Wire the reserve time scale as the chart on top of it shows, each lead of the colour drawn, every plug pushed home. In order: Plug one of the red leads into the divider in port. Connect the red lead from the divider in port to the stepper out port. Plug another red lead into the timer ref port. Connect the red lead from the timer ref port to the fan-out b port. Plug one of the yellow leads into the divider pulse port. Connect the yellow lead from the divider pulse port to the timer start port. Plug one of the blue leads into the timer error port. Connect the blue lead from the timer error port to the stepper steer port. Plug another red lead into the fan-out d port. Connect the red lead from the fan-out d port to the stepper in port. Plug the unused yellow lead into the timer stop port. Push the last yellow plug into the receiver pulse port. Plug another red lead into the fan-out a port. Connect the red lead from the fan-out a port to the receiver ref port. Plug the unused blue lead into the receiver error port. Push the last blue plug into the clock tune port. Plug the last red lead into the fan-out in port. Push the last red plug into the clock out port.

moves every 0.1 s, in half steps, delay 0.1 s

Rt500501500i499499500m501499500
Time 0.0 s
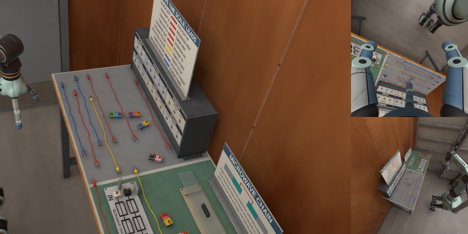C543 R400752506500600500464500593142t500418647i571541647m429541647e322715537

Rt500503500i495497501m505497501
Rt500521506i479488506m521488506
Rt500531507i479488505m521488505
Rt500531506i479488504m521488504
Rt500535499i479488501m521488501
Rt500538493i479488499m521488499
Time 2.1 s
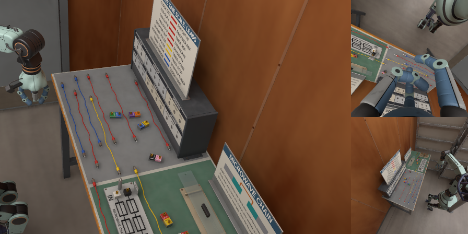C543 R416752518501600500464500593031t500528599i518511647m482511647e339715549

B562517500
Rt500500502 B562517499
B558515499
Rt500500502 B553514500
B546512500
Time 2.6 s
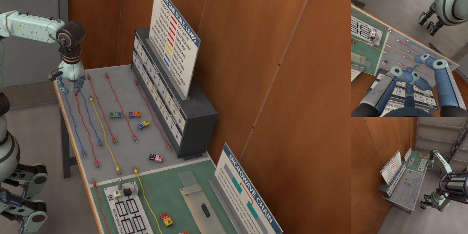C543 R444752539500600500464500593031t500528601i518511647m482511647e367715570

B536510500
B526507500
B515504500
hold
hold
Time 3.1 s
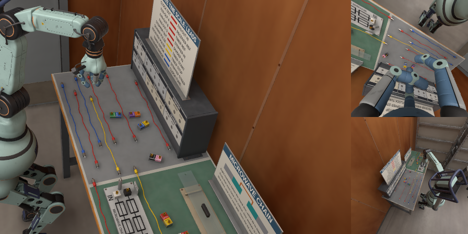C543 R460752550500600500464500593031t500528602i518511647m482511647e382715581

hold
hold
hold
hold
hold
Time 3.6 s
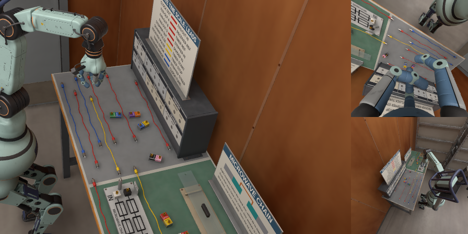C543 R459752550500600500464500593031t500528602i518511647m482511647e382715581

hold
hold
hold
R517520508503504497500
R537542517507510493500
R555560524513516490500
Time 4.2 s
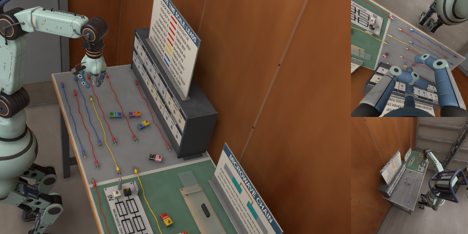C543 R461754551501600501465500594031t500528602i518511647m482511647e382715580

R565570528518522487500
R567574529521528487500
R564574529521530487500
R562572528520530489500
R562570528521530490500
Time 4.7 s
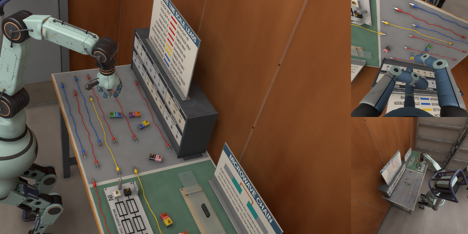C543 R478772558513598515485487598031t500528602i518511647m482511647e389716578

R561570526520532491500
R560568528518534493500
R558566529520534494500
R557566525520532494500
R557566525518532496500
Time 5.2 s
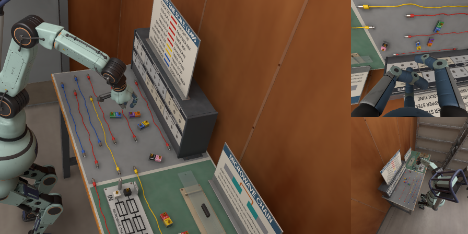C543 R495791566525593527513470594031t500528602i518511647m482511647e398718575

R557566525517534497500
R555564526517536497500
R555566526517536497500
R554566525516534498500
R555566524516534498500
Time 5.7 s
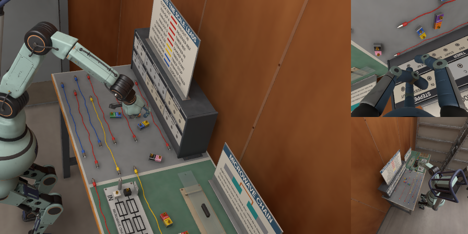C543 R511808573536588532540455580031t500528602i518511647m482511647e410723574

R554566525516536498500
R554568525516536498500
R553566526513536498500
R551566525513536498500
R550568524513536498500
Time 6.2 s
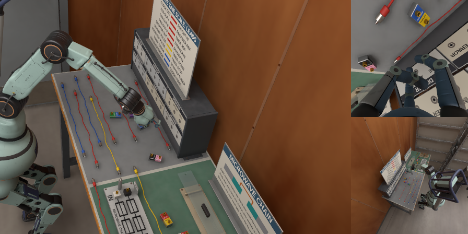C543 R526827579546583530563445556031t500528602i518511647m482511647e423730574

R548568522510534498500
R537560517507526499500
R523546511504516499500
R511524506501508499500
hold
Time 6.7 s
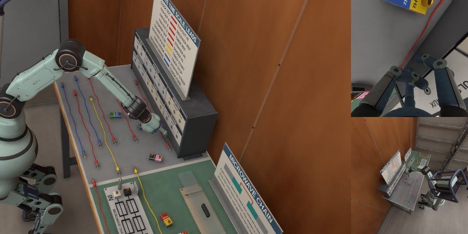C543 R537843584553581524574442533031t500528602i518511647m482511647e434740576

R500500500
hold
R503502500
R511514506
R518526510
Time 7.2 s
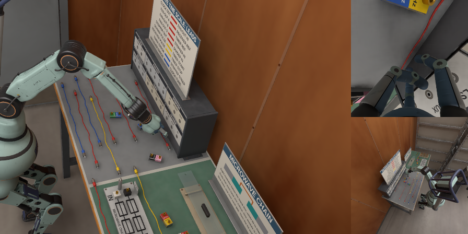C543 R538844584554581523574441532031t500528602i518511647m482511647e435741577

R514528506
R506522500
R500514500
R499508501
R494508500
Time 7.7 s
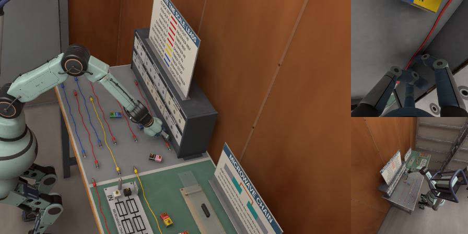C543 R540850585554581523574441532031t500528602i518511647m482511647e439745577

R487508496501500501500i500498500m500498500
R473506488i500496500m501496500
R460504483i501493499m501492499
R455506481i501491499m501490498
R453506479i501490499m501489498
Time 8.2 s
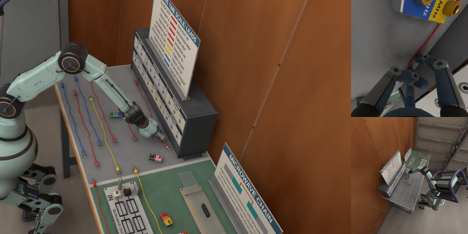C543 R534850583555580523574440532031t500528602i518511647m482512647e437742576

R452508481
R452508481i499501500m499501500
R452510481i499503500m497504501
R456506482i499504500m496505502
R474492489i499501499m495502501
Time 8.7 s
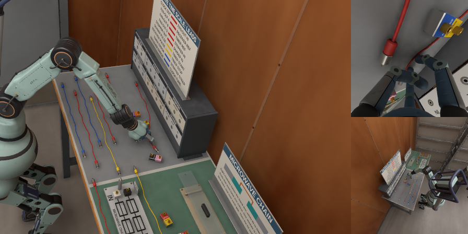C543 R522850578555580523574440531032t500528602i518513647m482513647e430736574

R494480497i500497499m496498501
R503484500m500497500
Ri501498500m503497499
hold
hold
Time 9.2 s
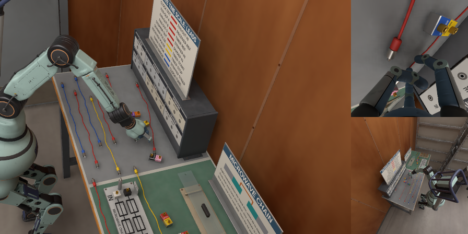C543 R520847577554581523574441532032t500528602i518511646m480511647e428734574

hold
Rm501500500
hold
R500494500504506504500
R500486500513514510500
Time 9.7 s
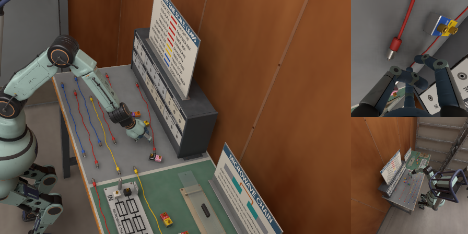C543 R520847577554581523575441531031t500528602i518511646m482510647e428734574

R501484499519520515500
R501488499517522520500
R503490497517524522500
R503490497516526524500
R503490497512528523500
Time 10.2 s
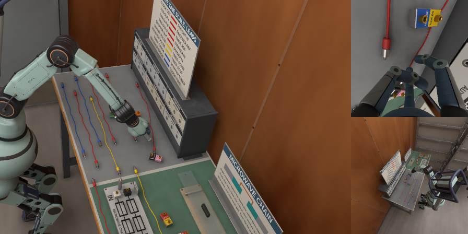C543 R520844577545585527587452506031t500528602i518511646m482510647e427734573

R503490497509528523500
R504490496506530523500
R504492496503530523500
R504494496499532521500
R504494496497532520500
